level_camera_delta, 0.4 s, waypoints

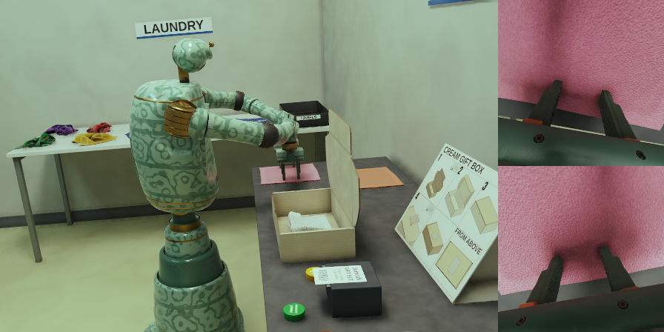R 130 622 1968, 0 100 -1, 100 0 1, 50. L 126 622 2148, 0 100 -1, -100 0 -3, 49. Base. Camera 638, -2 27 96, 100 8 0

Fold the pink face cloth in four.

R500503500500500500492 L500503501500500500493 B500500500
